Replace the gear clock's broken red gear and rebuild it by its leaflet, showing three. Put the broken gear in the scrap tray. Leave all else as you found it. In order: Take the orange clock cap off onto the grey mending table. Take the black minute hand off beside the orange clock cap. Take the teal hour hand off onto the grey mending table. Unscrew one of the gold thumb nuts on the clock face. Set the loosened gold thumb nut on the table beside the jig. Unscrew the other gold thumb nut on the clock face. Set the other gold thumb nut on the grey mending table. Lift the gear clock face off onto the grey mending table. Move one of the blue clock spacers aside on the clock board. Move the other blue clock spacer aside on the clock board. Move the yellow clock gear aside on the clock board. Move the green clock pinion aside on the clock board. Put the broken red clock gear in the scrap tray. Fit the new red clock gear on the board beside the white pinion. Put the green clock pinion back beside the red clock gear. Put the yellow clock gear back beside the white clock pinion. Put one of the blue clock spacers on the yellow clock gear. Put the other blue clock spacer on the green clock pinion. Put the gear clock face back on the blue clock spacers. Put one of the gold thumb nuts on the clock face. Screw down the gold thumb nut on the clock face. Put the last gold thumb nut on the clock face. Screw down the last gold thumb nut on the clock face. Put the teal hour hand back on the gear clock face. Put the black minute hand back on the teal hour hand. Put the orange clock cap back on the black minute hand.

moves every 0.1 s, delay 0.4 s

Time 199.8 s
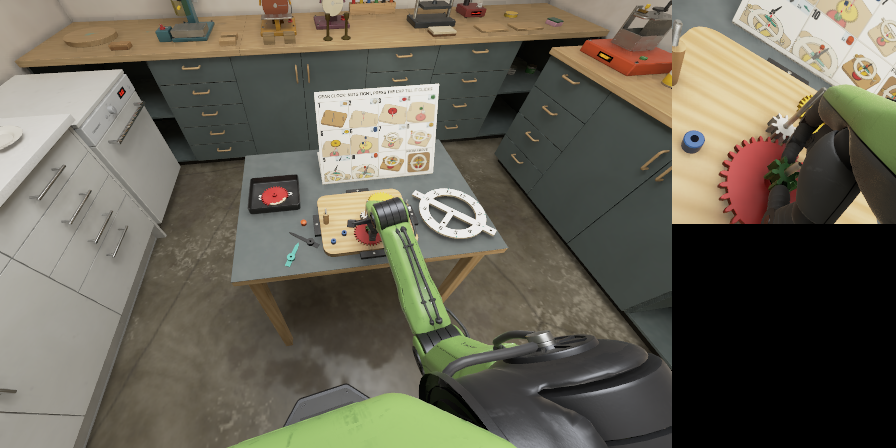C553 R526659369500600502502498600015t517522607i519558609m507545564r490542557e549632276

Rt500501500i500498499
Rt500499500i500501500
R500500500t500497500i500502500
Rt499496500i500504500
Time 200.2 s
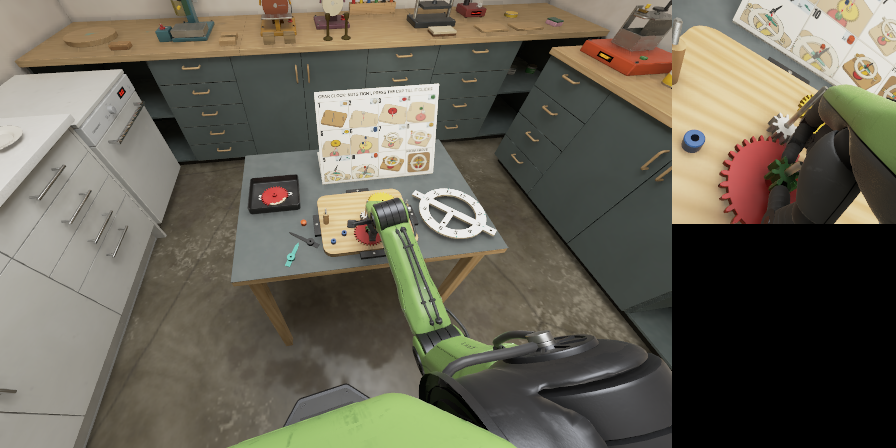C553 R526660369500600502502498600015t516522607i518558609m507545564r490542557e549632276

Rt499495500i499505500
Rt498491507i498517499m500499504r500499504
Rt499494504i498515499m500500506r500498506
Rt500499500m500500506r500498506
